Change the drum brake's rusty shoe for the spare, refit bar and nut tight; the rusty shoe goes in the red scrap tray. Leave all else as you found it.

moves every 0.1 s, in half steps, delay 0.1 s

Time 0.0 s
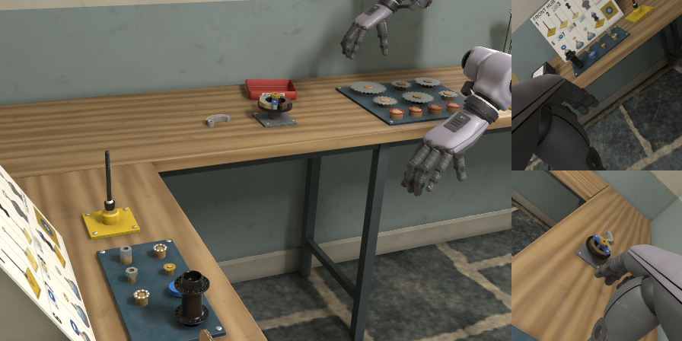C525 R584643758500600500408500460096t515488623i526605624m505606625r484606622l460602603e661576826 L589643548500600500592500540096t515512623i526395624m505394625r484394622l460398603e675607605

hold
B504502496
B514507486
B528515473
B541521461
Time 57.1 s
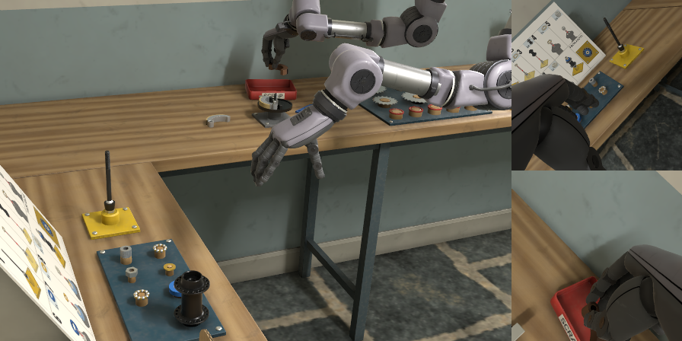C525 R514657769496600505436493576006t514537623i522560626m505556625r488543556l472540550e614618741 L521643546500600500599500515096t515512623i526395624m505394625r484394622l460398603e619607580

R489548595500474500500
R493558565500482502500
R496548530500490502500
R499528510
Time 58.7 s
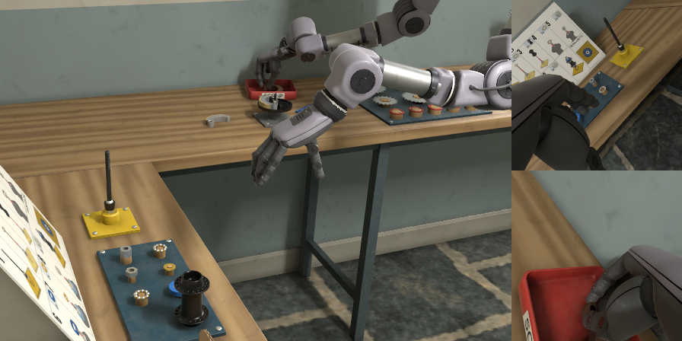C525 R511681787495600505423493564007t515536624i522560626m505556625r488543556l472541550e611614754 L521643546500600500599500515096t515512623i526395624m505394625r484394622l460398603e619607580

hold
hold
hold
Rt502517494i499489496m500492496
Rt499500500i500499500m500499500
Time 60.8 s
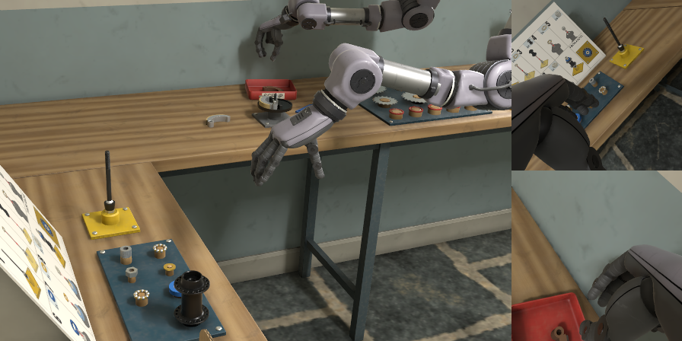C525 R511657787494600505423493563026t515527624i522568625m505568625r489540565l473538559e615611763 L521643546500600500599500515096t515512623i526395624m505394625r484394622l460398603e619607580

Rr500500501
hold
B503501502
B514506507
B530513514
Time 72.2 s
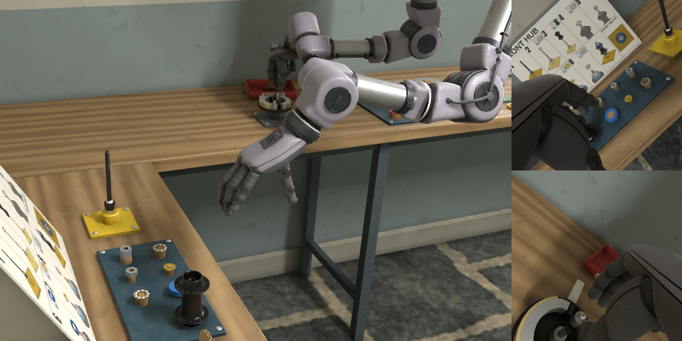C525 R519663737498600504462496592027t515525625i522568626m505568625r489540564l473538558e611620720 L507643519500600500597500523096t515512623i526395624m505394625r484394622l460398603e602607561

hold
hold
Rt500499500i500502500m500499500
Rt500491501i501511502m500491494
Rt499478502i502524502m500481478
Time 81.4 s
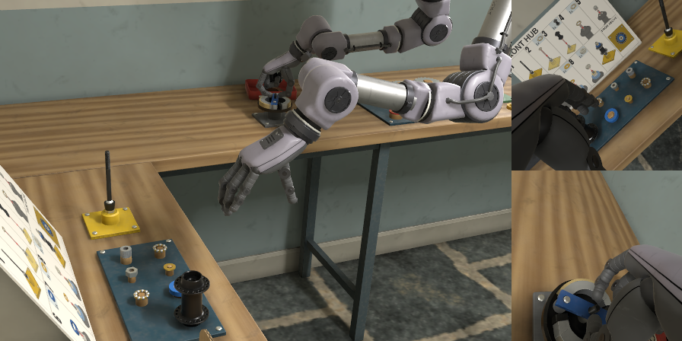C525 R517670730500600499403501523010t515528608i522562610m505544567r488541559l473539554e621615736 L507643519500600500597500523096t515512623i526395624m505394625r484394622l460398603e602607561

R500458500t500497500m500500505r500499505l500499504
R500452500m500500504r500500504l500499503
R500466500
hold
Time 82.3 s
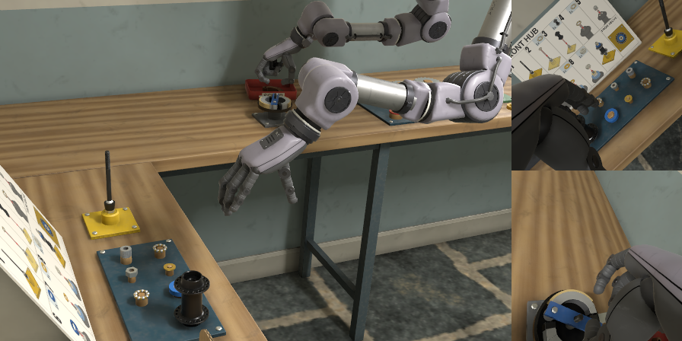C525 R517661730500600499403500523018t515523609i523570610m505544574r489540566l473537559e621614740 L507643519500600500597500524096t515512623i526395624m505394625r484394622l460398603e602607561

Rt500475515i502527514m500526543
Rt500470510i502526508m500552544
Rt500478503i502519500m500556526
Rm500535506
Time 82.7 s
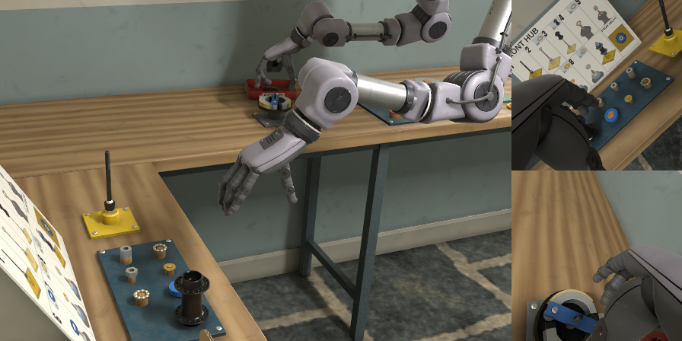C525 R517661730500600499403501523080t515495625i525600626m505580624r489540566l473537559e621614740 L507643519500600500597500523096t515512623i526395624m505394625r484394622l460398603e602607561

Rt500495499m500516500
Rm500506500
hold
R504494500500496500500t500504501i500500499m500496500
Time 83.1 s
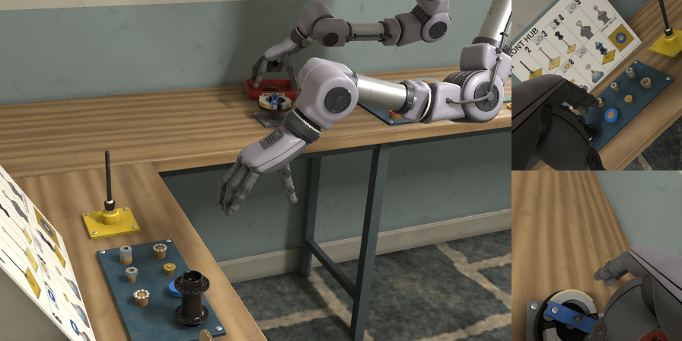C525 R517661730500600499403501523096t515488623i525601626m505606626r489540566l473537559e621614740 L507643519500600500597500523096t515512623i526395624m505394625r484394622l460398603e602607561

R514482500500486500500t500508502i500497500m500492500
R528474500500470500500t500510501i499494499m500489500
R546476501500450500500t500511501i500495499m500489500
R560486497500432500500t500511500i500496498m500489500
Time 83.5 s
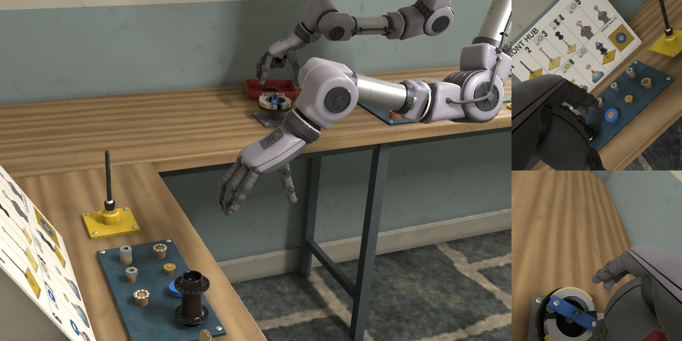C525 R521658729500600500400500509083t515497625i525594627m505596626r489540566l473537559e624610746 L507643519500600500597500523096t515512623i526395624m505394625r484394622l460398603e602607561

R572498495500420500500t500510500i500495499m500489500
R578510495500412500500t500509500i499493500m500489500
R580524495498412500500t500510500i499491500m500489500
R576538497498416498500t500509500i499490500m500489500
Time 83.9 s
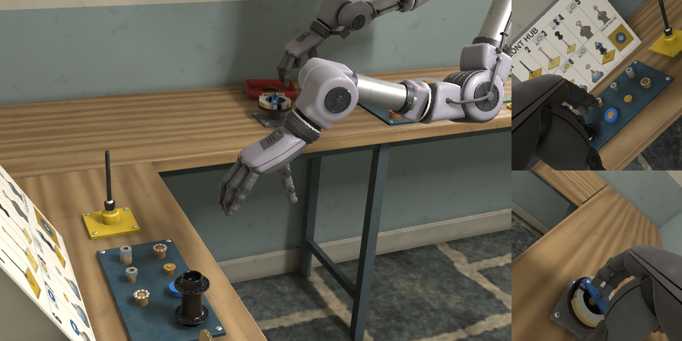C525 R536658729500600501412500453060t515509625i524587626m505582626r489540566l473537559e628590770 L507643519500600500597500523096t515512623i526395624m505394625r484394622l460398603e602607561

R562554499498432498500t500509500i499489500m500495500
R548564499498446500500t500508500i499489500m500495500
R530564499498466500500t500502499i500498499m500497499
R516554498500482500500i500499500m500499500
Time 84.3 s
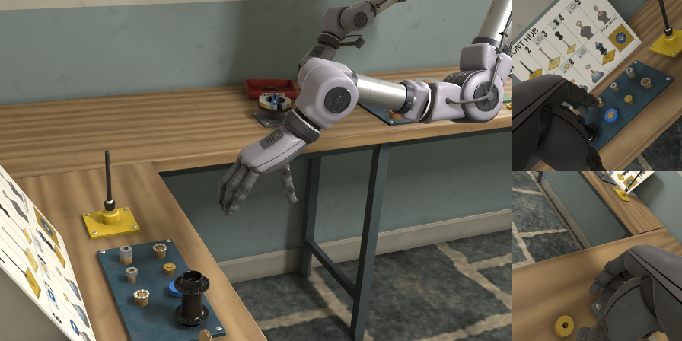C525 R548669728500600500441500419038t515520625i523573626m505573626r489540566l473537559e626581778 L507643519500600500597500524096t515512623i526395624m505394625r484394622l460398603e602607561

R504530498t500502500i500498500m500499500
Rt500503500i500498500m500499500
R500500502500500498500t500499500m500499500
Rt500501500i500499500
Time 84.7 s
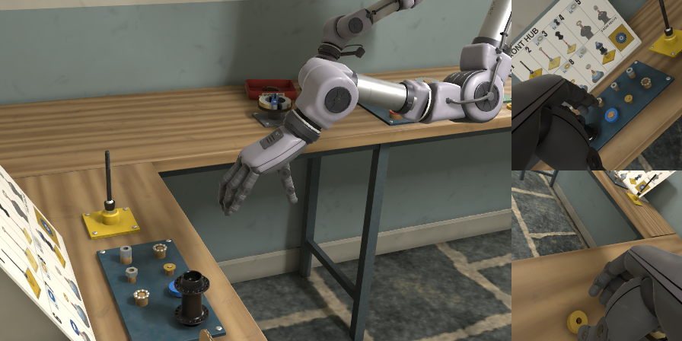C525 R549674728500600500445500417035t515521624i523572625m505572625r489540566l473537559e627587774 L507643519500600500597500523096t515512623i526395624m505394625r484394622l460398603e602607561

Rt500504500i500498500m500498500
R500506500t500502500i500499500m500499500
R502518502m500501500
R502528502m500501500
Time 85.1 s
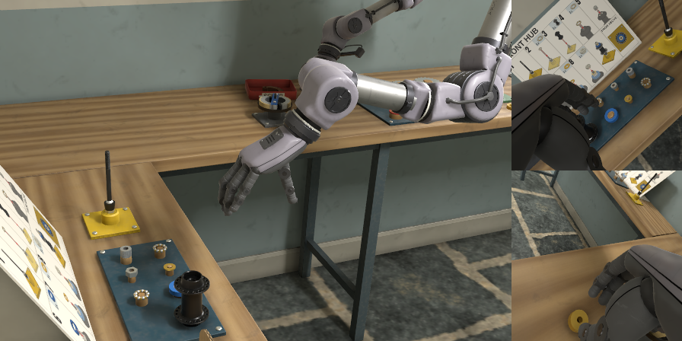C525 R549676728500600500445501417033t515523624i523571625m505571625r489540566l473537559e627588773 L507643519500600500597500524096t515512623i526395624m505394625r484394622l460398603e602607561

R502534500
R500532500
R500528500
R500520500
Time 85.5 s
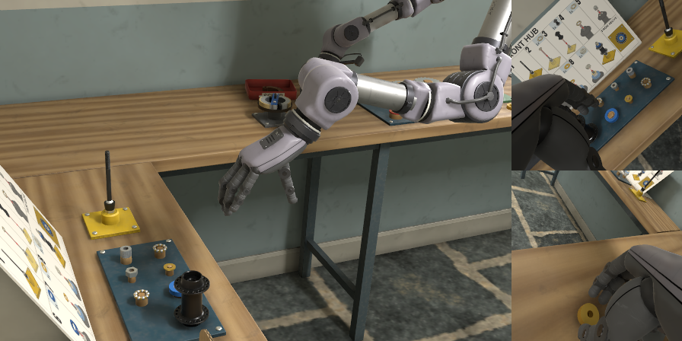C525 R549682728500600500444500417034t515523624i523571625m505571625r489540566l473537559e628592768 L507643519500600500597500524096t515512623i526395624m505394625r484394622l460398603e602607561

R500512500
hold
hold
hold
hold
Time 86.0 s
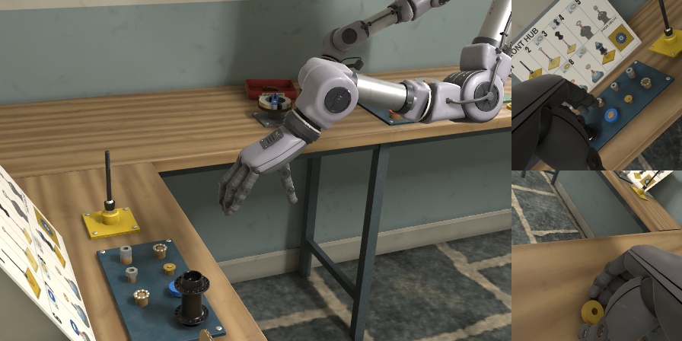C525 R549684728500600500445500417034t515523624i523571625m505571625r489540566l473537559e628595766 L507643519500600500597500523096t515512623i526395624m505394625r484394622l460398603e602607561

Rt500502500i500498500m500497500
Rt500505500i500496500m500495500
Ri500496500m500495500
Rt500504500i500496500m500495500
Rt500504500i500496500m500495500
Rt500499500i500496500m500499500
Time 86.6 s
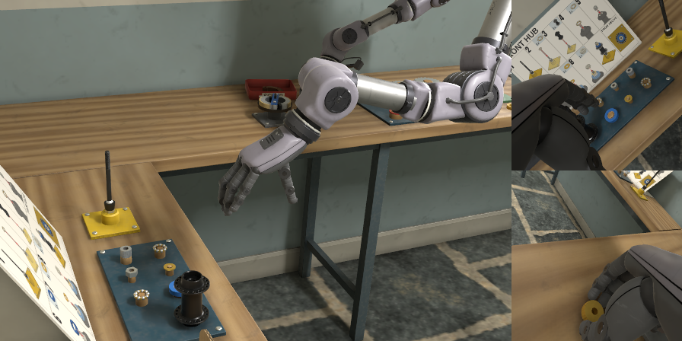C525 R549684728500600500445500417025t515527624i522567625m505566626r489540566l473537559e628595766 L507643519500600500597500524096t515512623i526395624m505394625r484394622l460398603e602607561

Ri500495500
Rt500504499i500499500m500497499
Rt501511498i500498499m500495498r500500498l500500499
Rt501514497i500498499m500494498r500500497l500500497
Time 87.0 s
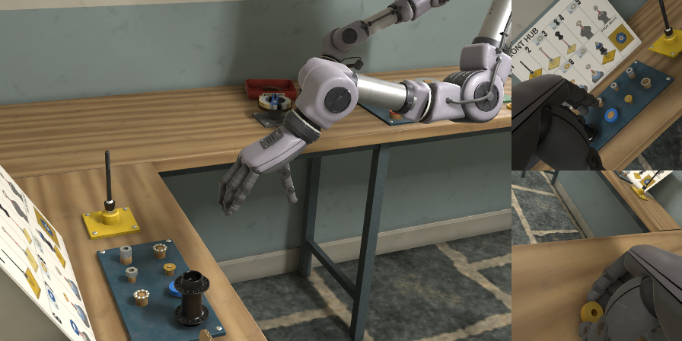C525 R549684728500600500445500417023t515526624i522564626m505565625r489540566l473537559e628595766 L507643519500600500597500524096t515512623i526395624m505394625r484394622l460398603e602607561

R500496500t501512497i500496499
R500488500m500494498r500500497l500500498
R500476500m500493498r500500497l500500498
R500464502i500495498l500500498
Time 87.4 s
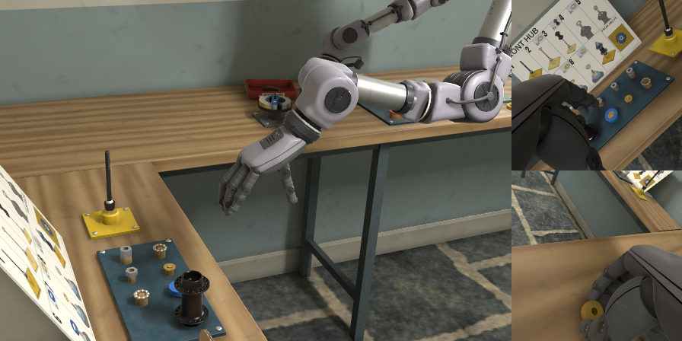C525 R549683728500600500444500417021t515528624i522565625m505565626r489540562l473537556e628594767 L507643519500600500597500523096t515512623i526395624m505394625r484394622l460398603e602607561

R496448502500496500500m500493497r500500497l500500498
R490432500500490500500t500511497l500501498
R480424500500478500500t501513497i500494499m500492497r500501497l500501498
R468428499500462500500t501515496l500501498
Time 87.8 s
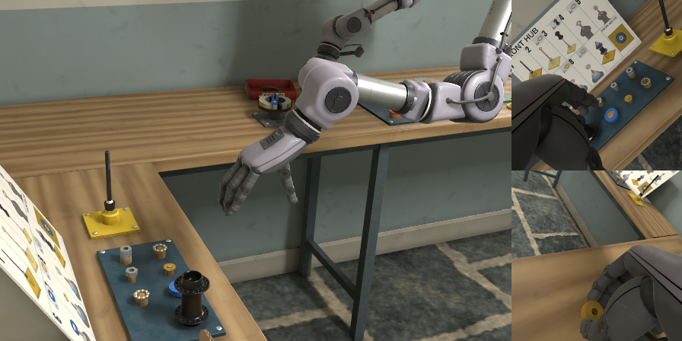C525 R548670728500600501449501414021t515528624i522564625m505564625r488541558l473538553e621580780 L507643519500600500597500523096t515512623i526395624m505394625r484394622l460398603e602607561

R450438499500446500500r500501498
R436452501500432498500r500501499l500501499
R430464501498422498500t501514496r500501499
R426474499498416498500
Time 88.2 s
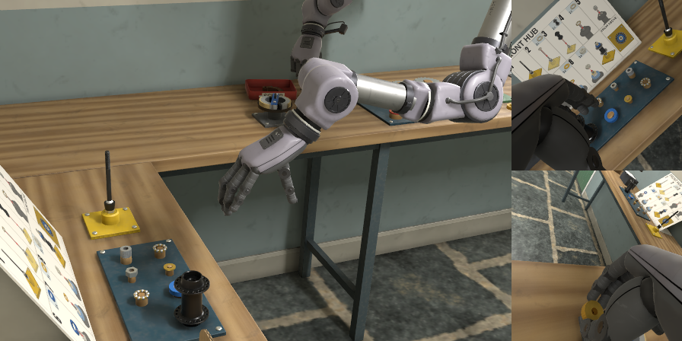C525 R539660729500600502480502402021t515528624i522564625m505565626r488542556l473539552e606575785 L507643519500600500597500524096t515512623i526395624m505394625r484394622l460398603e602607561

R428486497498418500500
R432500495500424500500
R442512495500432498500
R456522495500448498500
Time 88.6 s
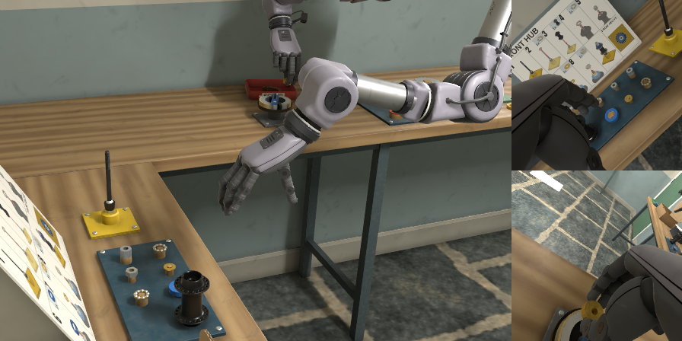C525 R523657729499600500541501409021t515529624i522564625m505565626r488542556l472539551e586601762 L507643519500600500597500524096t515512623i526395624m505394625r484394622l460398603e602607561

R472524496500466498500
R488516498
hold
R502502500502500500500
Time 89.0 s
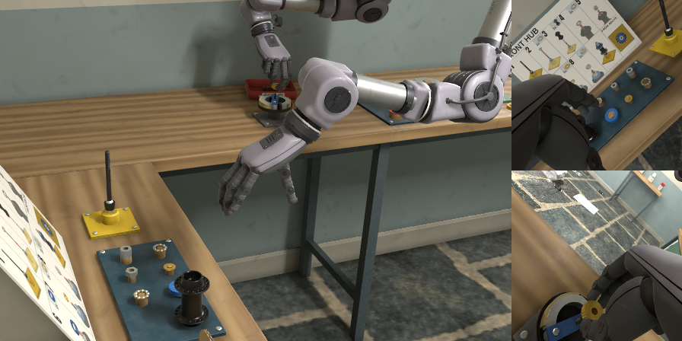C525 R518660728500600499559499419021t515529624i522564625m505565626r488542556l472539551e580606753 L507643519500600500597500524096t515512623i526395624m505394625r484394622l460398603e602607561

hold
R500504498
R500512500498498500500
R500518500
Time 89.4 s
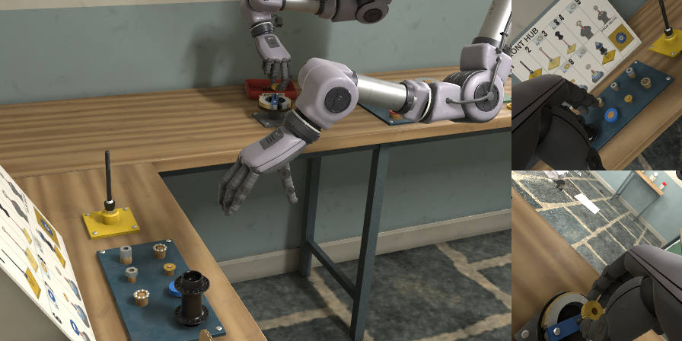C525 R518661728500600500559500419021t515529624i522564625m505565626r488542556l472539551e580606752 L507643519500600500597500524096t515512623i526395624m505394625r484394622l460398603e602607561

R500516500498500500500
R500514500
R500512502
R500512500
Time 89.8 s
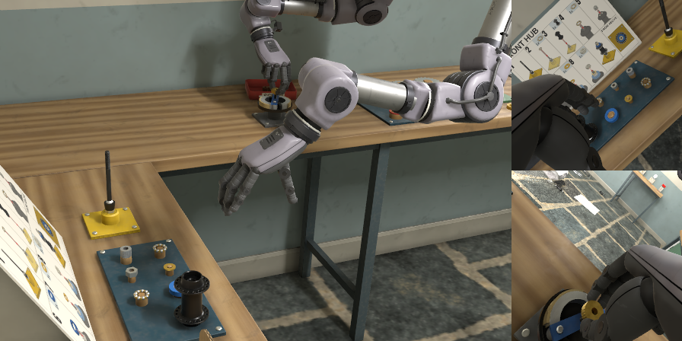C525 R518664728500600499560499420021t515529624i522564625m505565626r488542556l472539551e580607750 L507643519500600500597500524096t515512623i526395624m505394625r484394622l460398603e602607561

R500514500
R502516500t500512497i499492497m500490496r500501500l500501499
hold
hold
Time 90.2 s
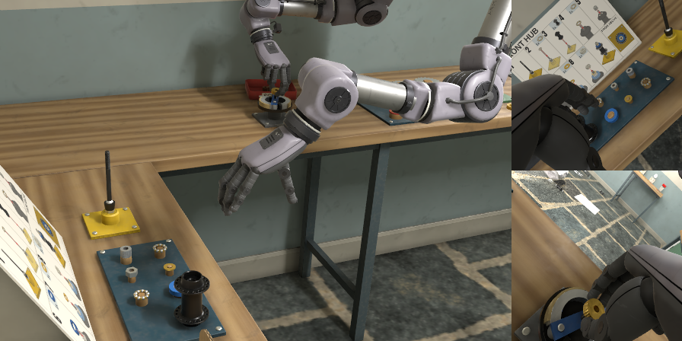C525 R518665728500600499560499420020t515530624i522565625m505566626r488543556l472540551e580607750 L507643519500600500597500524096t515512623i526395624m505394625r484394622l460398603e602607561

R502508502500500500500
Rt501515496i500495499m500492497
R500496498
R500490498
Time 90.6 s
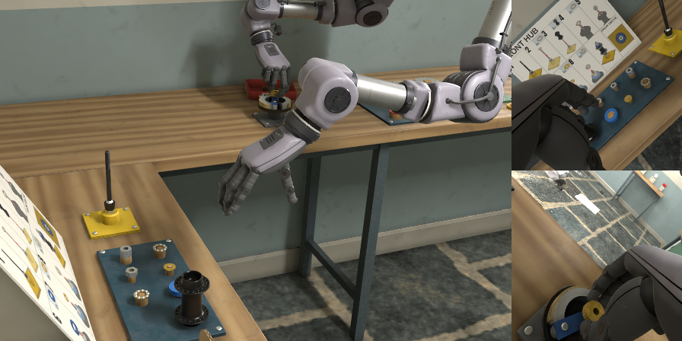C525 R518666729500600499560499420021t515527624i522563624m505563625r488543556l472540551e580607749 L507643519500600500597500523096t515512623i526395624m505394625r484394622l460398603e602607561

R500482500
R500472500
R500470500
hold
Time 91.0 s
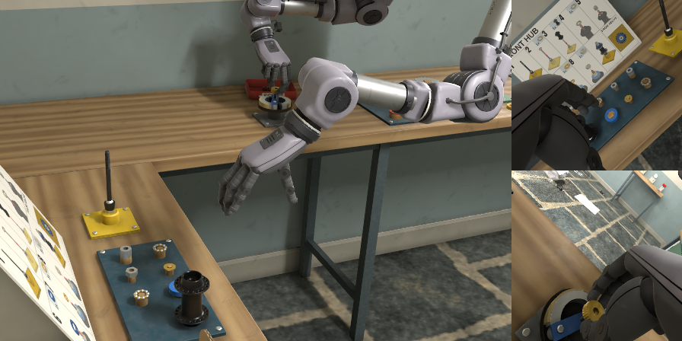C525 R518663728500600499560499420021t515527624i522563625m505564625r488543556l472540551e580606751 L507643519500600500597500523096t515512623i526395624m505394625r484394622l460398603e602607561

R500494500
hold
R500500500
R500504500496500500500
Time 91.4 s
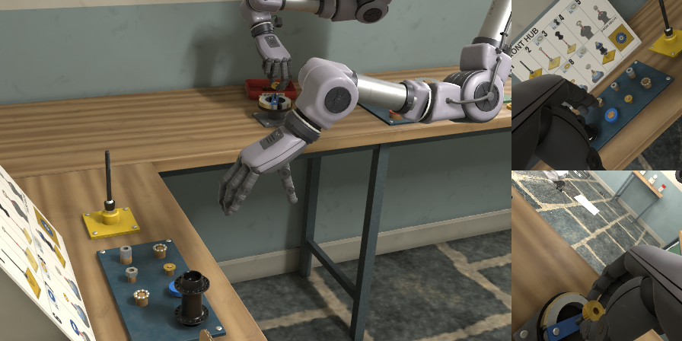C525 R518660728500600499560499420021t515527624i522563625m505564625r488543556l472540551e580606753 L507643519500600500597500524096t515512623i526395624m505394625r484394622l460398603e602607561

R500514500490500500500
R500520502488500500500
R500520502492500500500
R500514500
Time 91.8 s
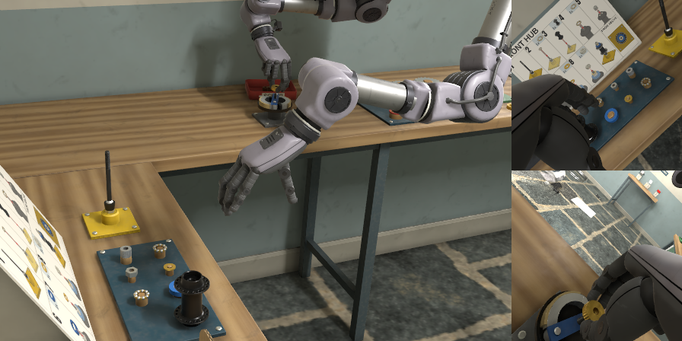C525 R518663728500600493560494420021t515527624i522563625m505564625r488543556l472540551e579605753 L507643519500600500597500524096t515512623i526395624m505394625r484394622l460398603e602607561

R500512500
R500512500
R500512500
R500508498
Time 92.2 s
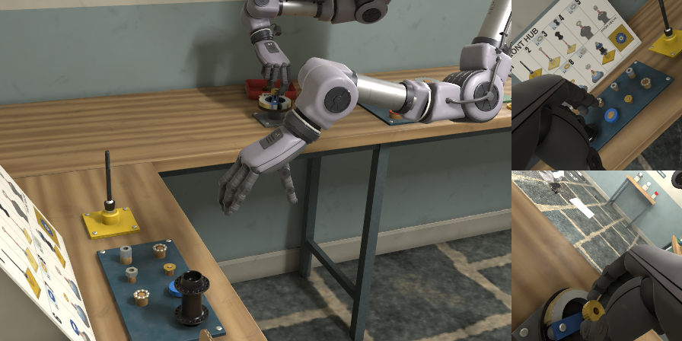C525 R518665729500600492560494420021t515527624i522563625m505564625r488543556l472540551e579606752 L507643519500600500597500523096t515512623i526395624m505394625r484394622l460398603e602607561

R500504498
hold
hold
R502500496500522500500t502519495i500495499
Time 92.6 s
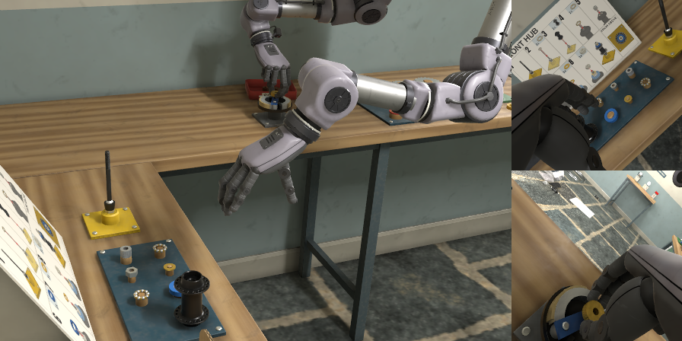C525 R518667729500600492559494420021t515527624i522563625m505563625r488543556l472540551e579606751 L507643519500600500597500523096t515512623i526395624m505394625r484394622l460398603e602607561

R502502496500550500500t503520494i500494498m500492497
R502502496502578502500t502521494
R500502494502598502500
R500502494500610502500
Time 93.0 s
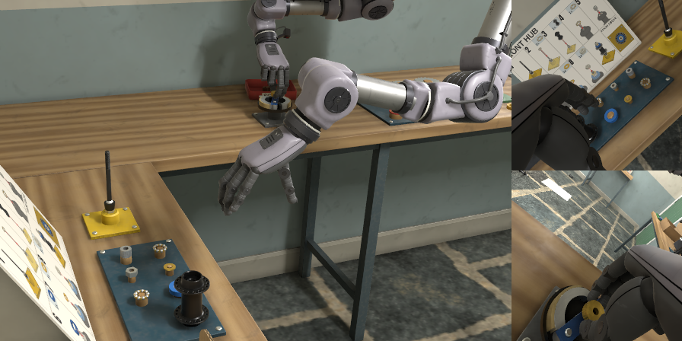C525 R518667728498600494533495406021t515527624i522563624m505563625r488543556l472540551e586603759 L507643519500600500597500523096t515512623i526395624m505394625r484394622l460398603e602607561

R498502496498610502500t502520494
R498504496500608502500
R498502496500610502500
R496502496500612504500
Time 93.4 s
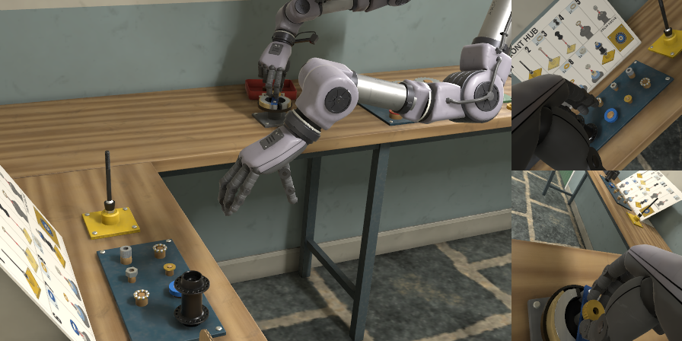C525 R518667728494600499449496414020t516527624i522563624m505563624r488543556l472540551e608597768 L507643519500600500597500523096t515512623i526395624m505394625r484394622l460398603e602607561

R496502498500610504500
R496502498500610502500
R496502500500612502500
R496502500502610502500
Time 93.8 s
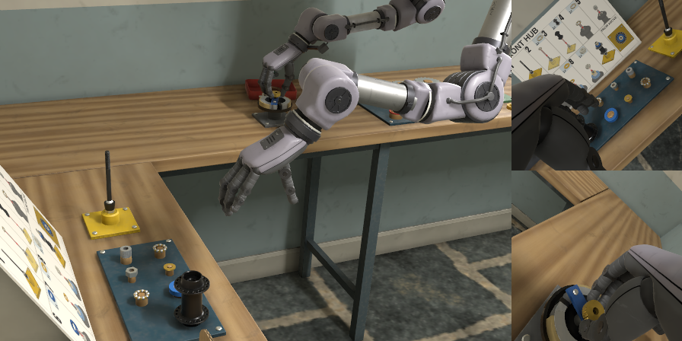C525 R517667728495600502404495474020t516527625i522563624m505563624r488543556l472540551e623610747 L508643519500600500597500524096t515512623i526395624m505394625r484394622l460398603e602607561

R496502502504610502500
R498502502504610500500
R498502504502612500500
R498502504502612500500
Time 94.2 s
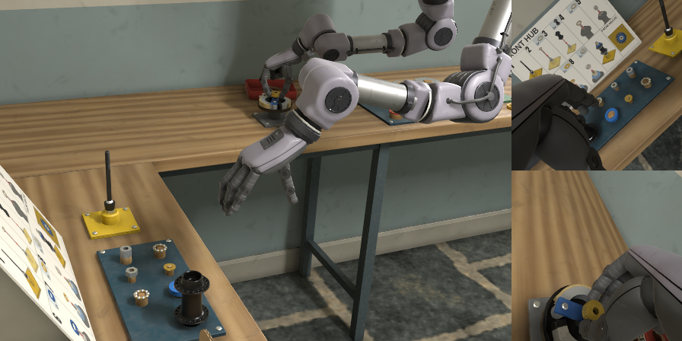C525 R517667728497600506408495540020t516527624i522563624m505563625r488543556l472540551e622618726 L508643519500600500597500524096t515512623i526395624m505394625r484394622l460398603e602607561

R500502504502610500500
R500502504502612498500
R502502504502612498500
R504502504502612498500
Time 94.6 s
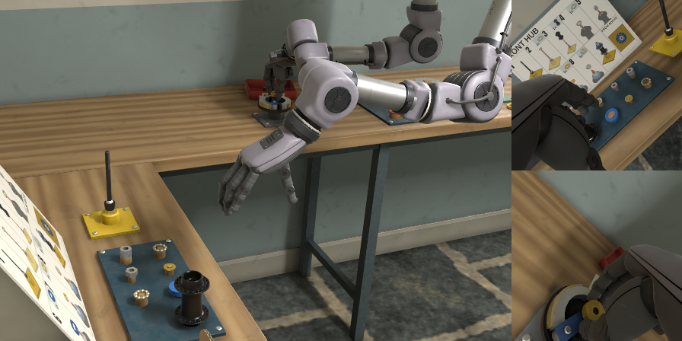C525 R517667729503600505472495596020t516527624i522563624m505563625r488543556l472540551e602621708 L507643519500600500597500524096t515512623i526395624m505394625r484394622l460398603e602607561

R504500504502604498500
R504500504502566498500t500520494i500494499
R504500502502526498500
hold
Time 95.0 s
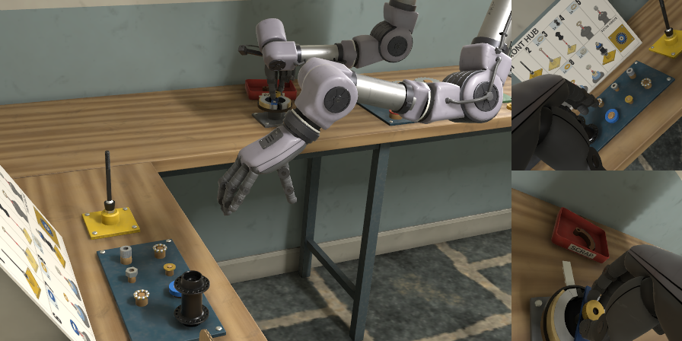C525 R517667729505600504528495596021t515527624i522563624m505563625r488543556l472540551e589620707 L507643519500600500597500524096t515512623i526395624m505394625r484394622l460398603e602607561

hold
R504500502498500502500t501515496i500495499m500494498
R504498500496498506500t500505499i500498500m500498500
R504494498494498508500t500499500i500501500m500501500
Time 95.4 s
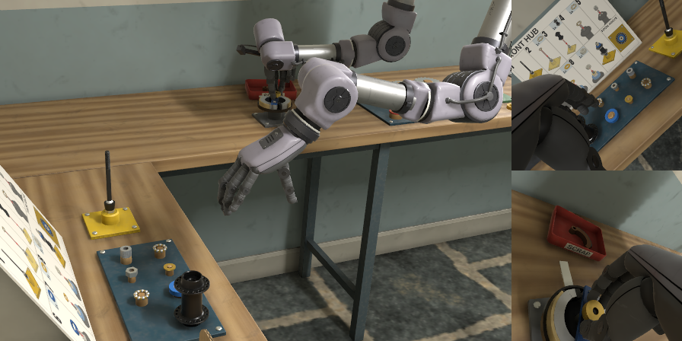C525 R517667729505600504530495595021t515527624i522563625m505563625r488543556l472540551e589620707 L507643519500600500597500523096t515512623i526395624m505394625r484394622l460398603e602607561

R504494496494494508500
R504496498496476504500t500499500
R502498498498452502500t500499500i500500499m500500499
R500500498500424500500t500497500i500502500m500503500
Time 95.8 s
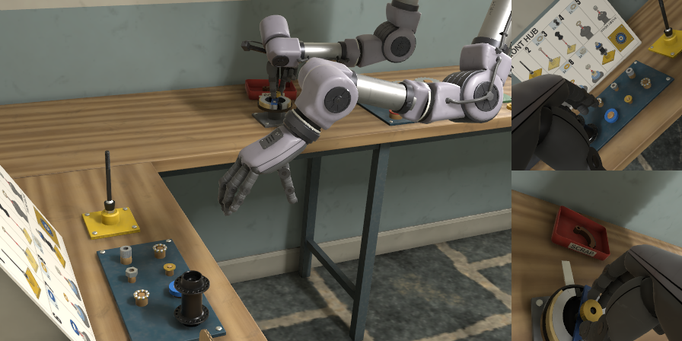C525 R518666729500600500524500597024t515526625i522566625m505565625r488543556l472540551e593621708 L507643519500600500597500523096t515512623i526395624m505394625r484394622l460398603e602607561

R500500498500402500500t500496500i500505500m500507500r500499503l500499502
R502500500500390500500i501505500m500507500r500497506l501498505
R502500502500390502500t500499500m500503500r500497507l501498506
R500500502500392502500i500501500r500498506l500498505
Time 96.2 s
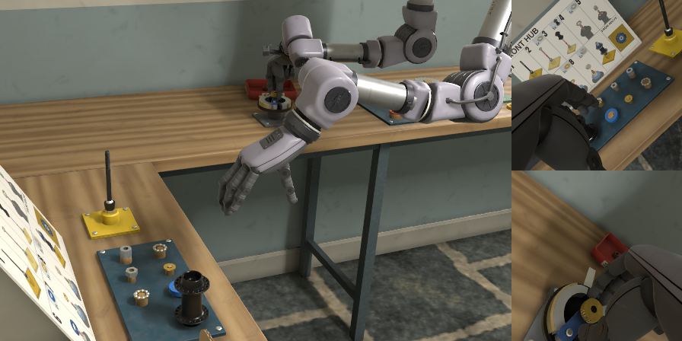C525 R518666728501600500462500592033t515522625i523570625m505571625r488542559l473539553e609621712 L507643519500600500597500523096t515512623i526395624m505394625r484394622l460398603e602607561

R500498500498392500500r500500504l500499504
R500498500498390500500
R500498502498390502500
R500500502498392502500r500500501
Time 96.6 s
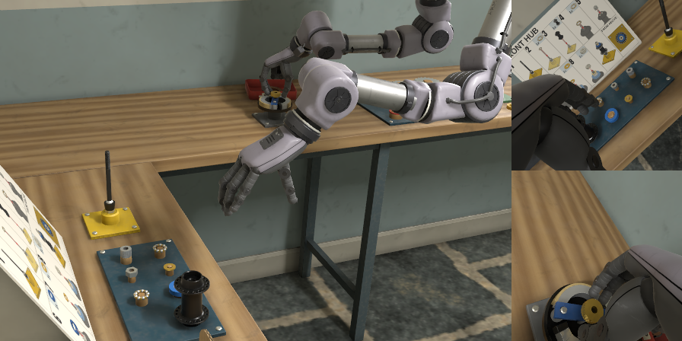C525 R518666728501600501405501531034t515522625i523572625m505571625r489540565l473537559e622615736 L507643519500600500597500523096t515512623i526395624m505394625r484394622l460398603e602607561

R500500502498390500500
R500498502498392500500
R500498500498390500500
R500498502498390498500
